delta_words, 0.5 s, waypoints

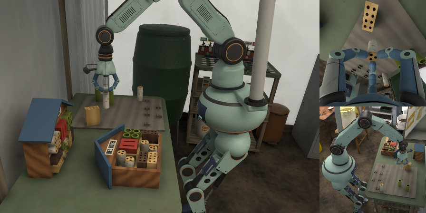R -212 438 1048, 0 100 0, -20 0 98, 23, tips 0 -20 132, 17 9 133, -17 9 133. Base. Camera 581, 3 43 90, 100 -7 0

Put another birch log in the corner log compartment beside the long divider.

R right 35 up 52 near 80 ccw 10 close 15t500503499i495497497m505498497 B500500500
